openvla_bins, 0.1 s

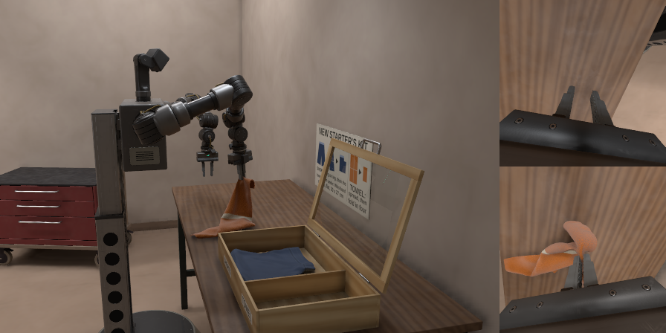R -36 48 2123, 9 95 28, 76 -25 61, 5. L -225 40 2427, 1 98 21, -97 6 -23, 30. Base. Camera 717, -1 -98 -22

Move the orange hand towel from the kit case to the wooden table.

132 135 138 130 128 126 11 128 128 128 128 128 128 70 128 128 128
